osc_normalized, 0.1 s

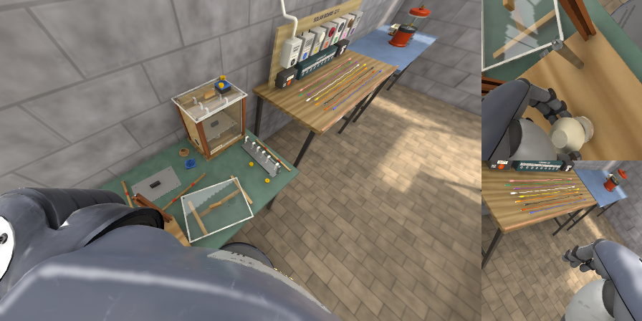R 497 -355 1376, 0 0 -100, 100 0 0, 96, tips 15 -12 123, 21 106 124, 4 106 125, -13 107 122, -28 104 102. L 8 383 803, -33 16 -93, -84 40 37, 35, tips 15 -18 124, 24 -68 125, 6 -68 124, -10 -43 56, -22 -42 51. Base. Head 21 56. Camera 116 25 1522, 52 20 -83, 36 -93 0

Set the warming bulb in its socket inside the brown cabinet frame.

[0.000, 0.000, 0.000, 0.000, 0.000, 0.000, -1.00, 0.000, 0.000, 0.000, 0.000, 0.000, 0.000, 0.000, 0.000, 0.000, 0.000, 0.000, 0.000, 0.000, 0.000, 0.000, -0.003, -0.001, 0.001, -0.002, -0.001, -0.279, 0.57, 0.000, 0.000, 0.000, 0.000, 0.000, 0.000, 0.000, 0.000, 0.000, 0.000, 0.000, 0.000, 0.000, 0.000, 0.000, 0.000, 0.000, 0.000, 0.000, 0.000]
